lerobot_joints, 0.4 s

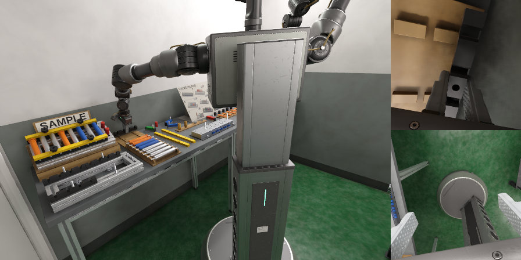R joints 170 34 -146 144 -44 37 -138, 317 -282 423, 0 0 -100, -62 -78 0, 110. L joints 73 65 -105 54 -47 2 35, 500 724 48, 21 18 -96, 73 63 28, 20. Torso joints 806. Base. Camera -780 267 525, 93 -2 -38, -5 -100 -7
{"right_j1.pos": 169.6, "right_j2.pos": 33.7, "right_j3.pos": -145.9, "right_j4.pos": 144.0, "right_j5.pos": -44.1, "right_j6.pos": 37.5, "right_j7.pos": -138.0, "right_grip.pos": 100, "left_j1.pos": 73.0, "left_j2.pos": 65.1, "left_j3.pos": -105.1, "left_j4.pos": 54.0, "left_j5.pos": -47.3, "left_j6.pos": 2.3, "left_j7.pos": 35.0, "left_grip.pos": 18, "t1.pos": 806.0, "forward.pos": 0.0, "left.pos": 0.0, "turn_left.pos": 0.0}

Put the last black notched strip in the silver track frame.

{"right_j1.pos": 169.6, "right_j2.pos": 33.6, "right_j3.pos": -145.9, "right_j4.pos": 143.9, "right_j5.pos": -44.1, "right_j6.pos": 37.5, "right_j7.pos": -138.0, "right_grip.pos": 100, "left_j1.pos": 83.3, "left_j2.pos": 79.0, "left_j3.pos": -99.8, "left_j4.pos": 82.9, "left_j5.pos": -63.1, "left_j6.pos": -9.4, "left_j7.pos": 44.0, "left_grip.pos": 14, "t1.pos": 805.9, "forward.pos": 0.0, "left.pos": 0.0, "turn_left.pos": 0.0}
